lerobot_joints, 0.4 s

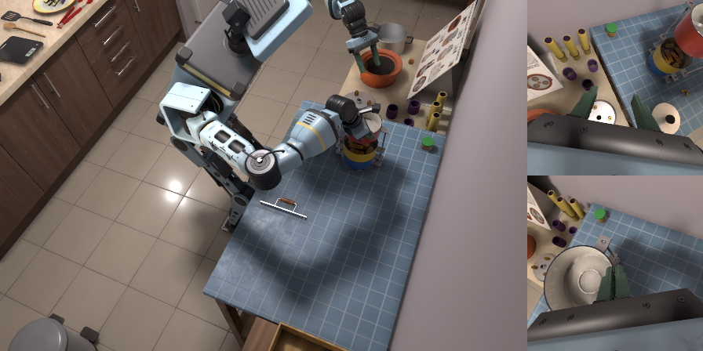R joints 121 27 -83 95 -105 68 34, 609 -35 205, 45 34 -83, 61 -80 0, 4. L joints 118 76 -80 123 -93 62 13, 509 295 206, 50 -34 -79, -58 -82 -1, 60. Torso joints 386. Base. Camera 764 -1016 1376, -30 49 -82, 91 41 -9
{"right_j1.pos": 121.2, "right_j2.pos": 27.3, "right_j3.pos": -83.4, "right_j4.pos": 95.4, "right_j5.pos": -104.9, "right_j6.pos": 68.4, "right_j7.pos": 33.5, "right_grip.pos": 4, "left_j1.pos": 118.3, "left_j2.pos": 76.0, "left_j3.pos": -79.5, "left_j4.pos": 122.7, "left_j5.pos": -93.0, "left_j6.pos": 62.2, "left_j7.pos": 13.3, "left_grip.pos": 54, "t1.pos": 386.0, "forward.pos": 0.0, "left.pos": 0.0, "turn_left.pos": 0.0}

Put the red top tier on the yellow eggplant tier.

{"right_j1.pos": 117.6, "right_j2.pos": 27.8, "right_j3.pos": -84.9, "right_j4.pos": 96.4, "right_j5.pos": -108.7, "right_j6.pos": 65.7, "right_j7.pos": 34.6, "right_grip.pos": 0, "left_j1.pos": 118.3, "left_j2.pos": 76.1, "left_j3.pos": -79.5, "left_j4.pos": 122.7, "left_j5.pos": -93.0, "left_j6.pos": 62.2, "left_j7.pos": 13.3, "left_grip.pos": 54, "t1.pos": 386.0, "forward.pos": 0.1, "left.pos": 0.0, "turn_left.pos": 0.0}
